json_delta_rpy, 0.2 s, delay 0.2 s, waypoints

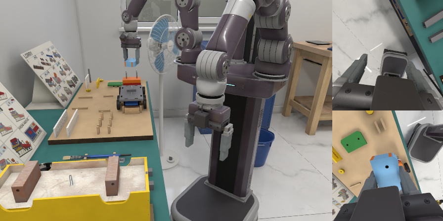R 110 -509 189, 0 0 -100, -51 86 0, 51. L 524 184 125, 0 0 -100, 0 -100 0, 94. Base. Camera 1049 458 483, -72 -57 -40, -62 79 1

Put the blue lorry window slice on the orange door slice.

{"right": {"position": {"x": 12.6, "y": 9.9, "z": 2.0}, "rotation": {"roll": 0.0, "pitch": 0.2, "yaw": 30.4}, "grip": 0.46}, "left": {"position": {"x": -0.6, "y": 0.3, "z": 0.3}, "rotation": {"roll": -0.1, "pitch": -0.1, "yaw": 0.0}}, "base": {"forward": 0.1, "left": -0.2, "turn_left": 0.1}}
